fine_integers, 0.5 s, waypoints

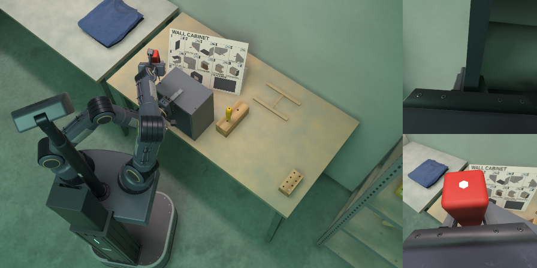R 527 -168 423, 79 7 -62, 10 -100 1, 42. L 479 -275 272, 86 -50 0, 0 0 -100, 16. Base. Camera -528 -621 1924, 44 11 -89, 17 -98 -4
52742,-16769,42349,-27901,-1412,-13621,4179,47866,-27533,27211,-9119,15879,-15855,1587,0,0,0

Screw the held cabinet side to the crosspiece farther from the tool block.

52830,-16886,41268,-28024,-983,-13502,3214,47886,-27556,27324,-9128,15846,-15842,0,2,2,2
